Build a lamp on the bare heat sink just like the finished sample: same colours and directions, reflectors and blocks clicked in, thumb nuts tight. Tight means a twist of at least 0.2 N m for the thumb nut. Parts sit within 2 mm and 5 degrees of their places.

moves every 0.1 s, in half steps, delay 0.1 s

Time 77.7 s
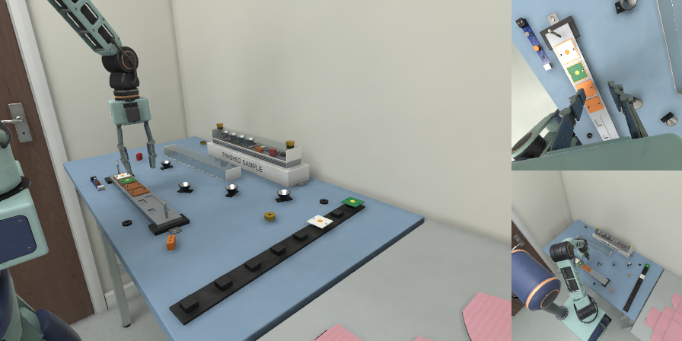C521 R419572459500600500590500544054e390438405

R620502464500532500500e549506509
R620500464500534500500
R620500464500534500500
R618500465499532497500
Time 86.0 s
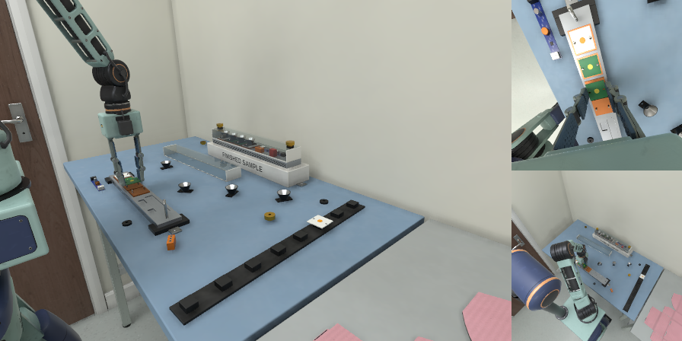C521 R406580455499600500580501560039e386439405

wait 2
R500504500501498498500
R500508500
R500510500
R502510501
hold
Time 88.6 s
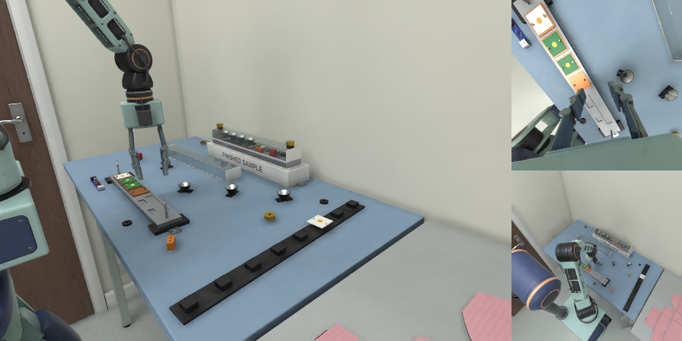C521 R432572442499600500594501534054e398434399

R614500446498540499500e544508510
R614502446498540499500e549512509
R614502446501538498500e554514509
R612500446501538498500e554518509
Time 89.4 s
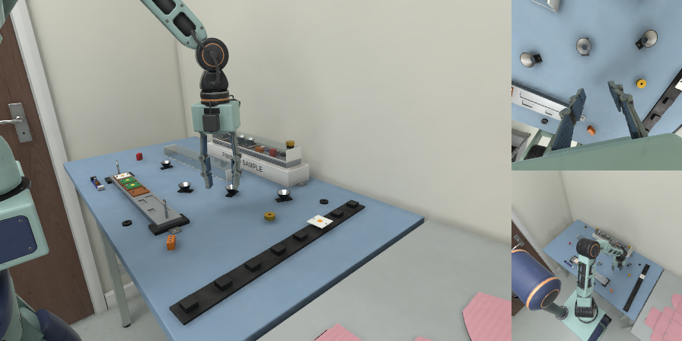C521 R480572420499600500598501478054e419440402

R612500446498538499500e566538510
R614500446498538499500e568544506
R616500447501540498500e572548499
R612500446501538498500
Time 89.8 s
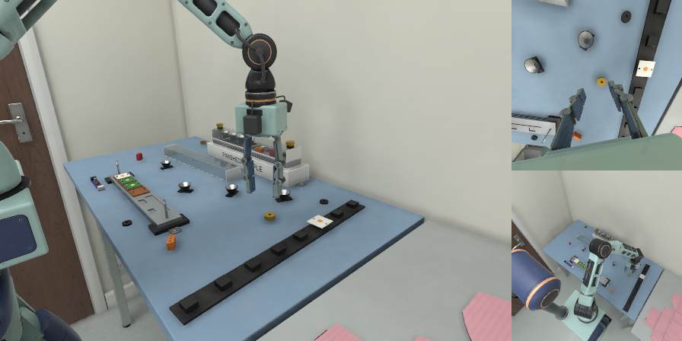C521 R508573407499600500585501447054e439452403

R604502451499536497500
R580516462499528497500
R558528474501520498500
R530532486501510498500
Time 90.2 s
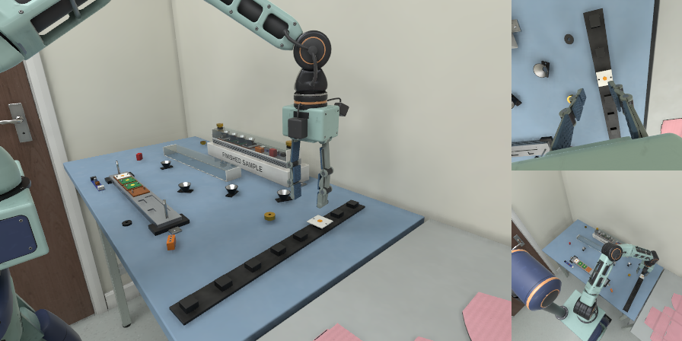C521 R528575397499600500569501428054e453462400

R512528496
R502516501
R500508500
hold
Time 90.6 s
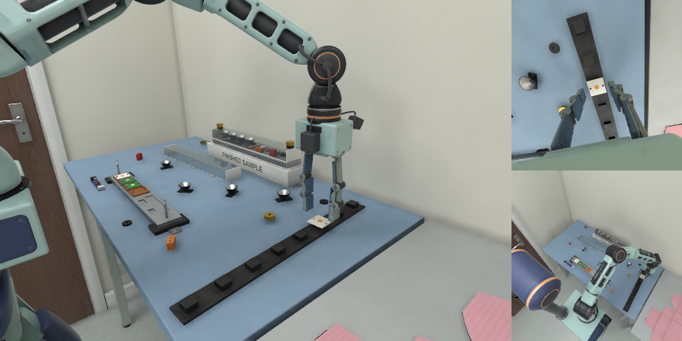C521 R531580396499600501567501426054e455465400

hold
R499500502
hold
hold
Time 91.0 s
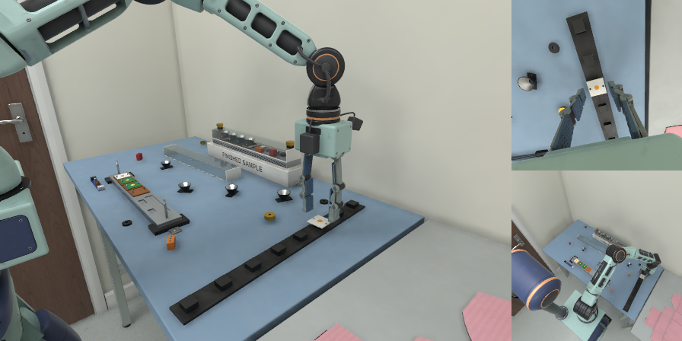C521 R531580396500600501567501426054e455465400

hold
R500510500
R500520500501502498500
R500522500
R499518502
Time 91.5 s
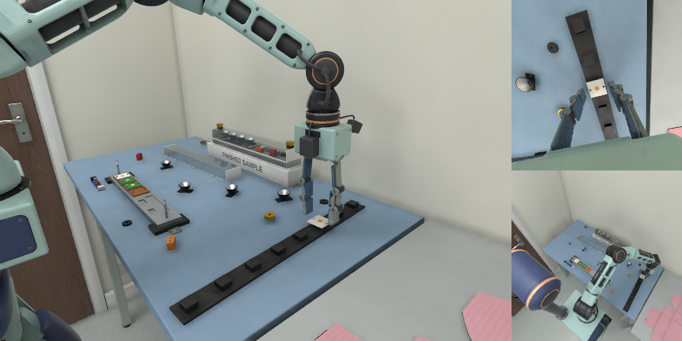C521 R531583396500600501567500426054e456466400

R499510502
hold
hold
R500500500500500500474
hold
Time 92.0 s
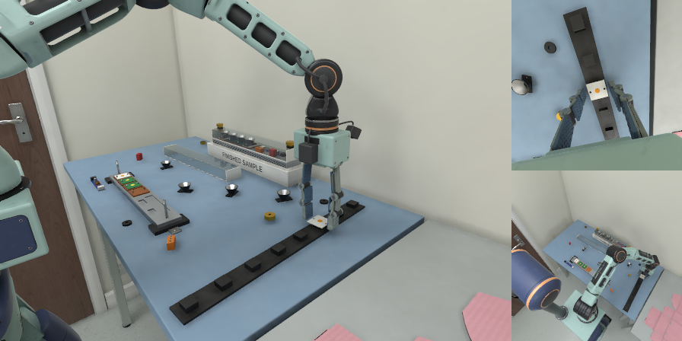C521 R531585396500600501567500425054e456467400

hold
hold
hold
hold
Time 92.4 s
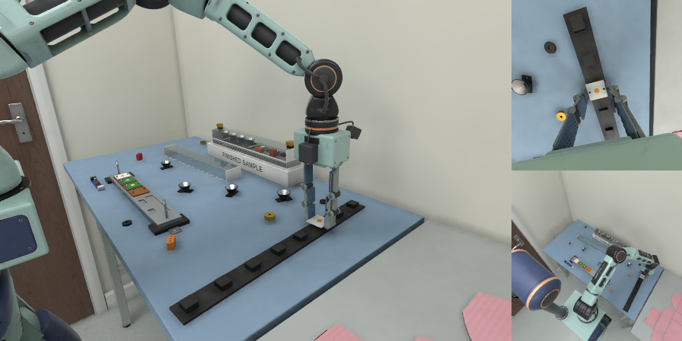C521 R531585396500600501567501425039e456467400

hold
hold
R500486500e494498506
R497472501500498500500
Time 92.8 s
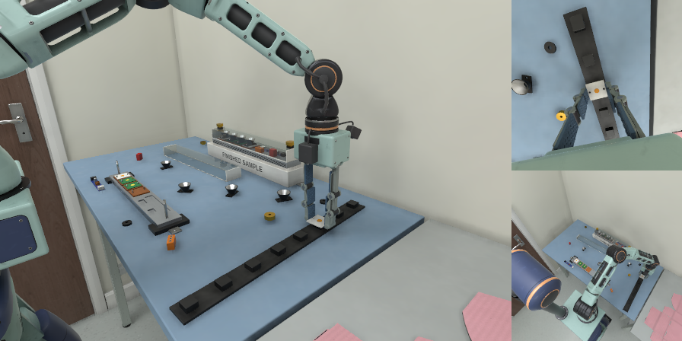C521 R531585396500600501567501425039e456467400

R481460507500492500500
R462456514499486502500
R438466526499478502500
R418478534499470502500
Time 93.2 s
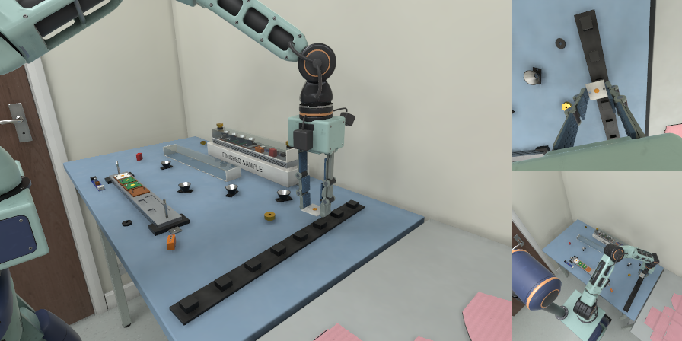C521 R527577398501600501571501429039e451461401

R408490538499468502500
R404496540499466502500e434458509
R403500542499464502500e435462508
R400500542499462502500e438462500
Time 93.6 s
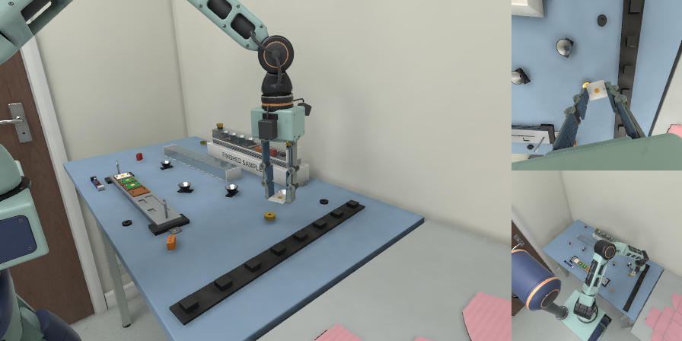C521 R508574406501600501585500448040e437450402

R404500540499464502500e443466496
R404500540499464502500e444468494
R400498542499464502500e443470492
R403498539499464502500e446474491
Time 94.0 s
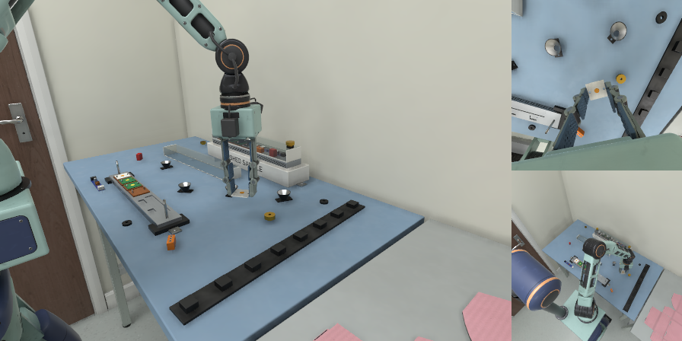C521 R486574415501600500597500474039e424442402

R403498539501464503500e449476490
R404498540501466503500
R403500542500466500500
R403500542500464500500
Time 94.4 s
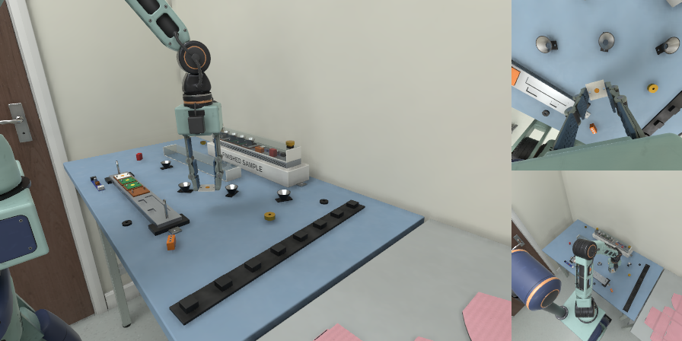C521 R464573424500600500600500501039e412436400

R403498542499464502500
R402498541501464503500
R402498541501464503500e455492492
R404498540500464500500
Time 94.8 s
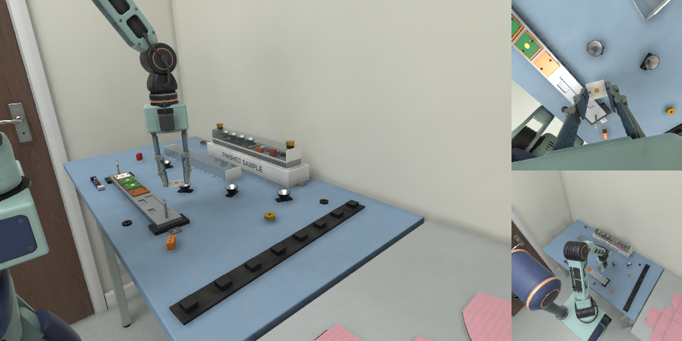C521 R440573434500600500595500531039e399433397

R407498540500466500500
R410500539501466503500
R427514531501472503500
R447528523500480500500
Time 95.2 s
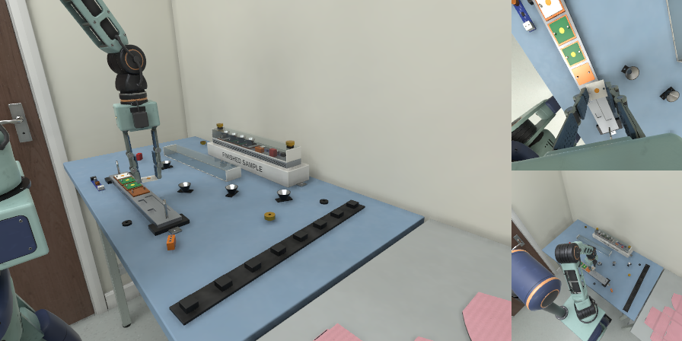C521 R422573441500600500585500552039e392432396

R471532512500490500500
R489526505
R497518501501500503500
R502508501
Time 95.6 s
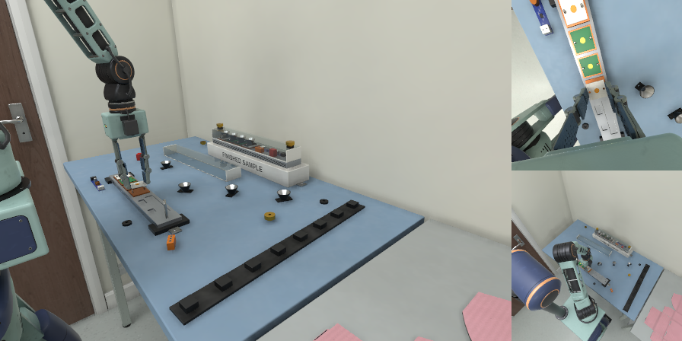C521 R415579444500600499580500560039e390436401

hold
hold
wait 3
R498504499501498498500
R498508499
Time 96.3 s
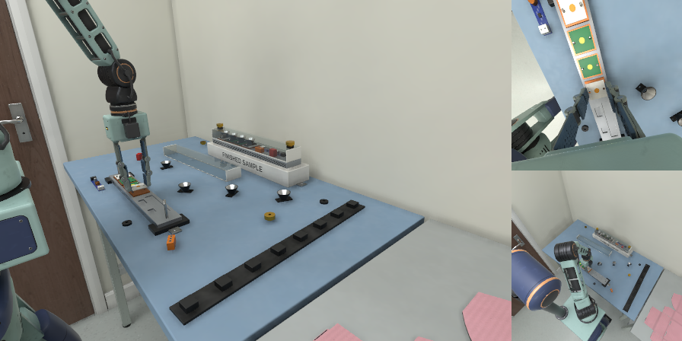C521 R415580445499600500580501560039e391436402

R498510499
R502508501
R500506500
R500502500
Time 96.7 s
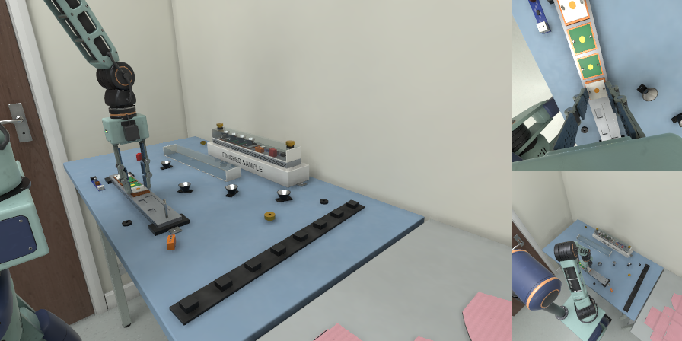C521 R415582444500600500579500561039e391437403

hold
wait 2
R500502500
hold
R500502500500500500511
